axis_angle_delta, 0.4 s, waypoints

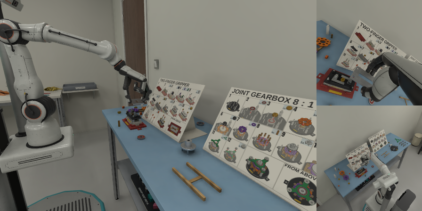R 535 -122 170, 0 -2 -100, 98 -18 0, 53, tips 22 28 177, 34 103 178, 8 103 178, -15 61 79, -31 60 72. Base. Camera 232 -1001 387, 43 86 -26, 89 -45 -1

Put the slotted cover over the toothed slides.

position: -0.1 7.6 -4.4; rotation: 0.13 -0.01 0.99 9.6; gripper: 3.8; thumb: 0.1 1.4 -0.2; index: -0.1 -0.7 -0.1; middle: 0.0 -0.7 -0.2; ring: 0.0 0.1 0.0; little: 0.1 0.0 0.0
base: 0.0 0.0 0.0
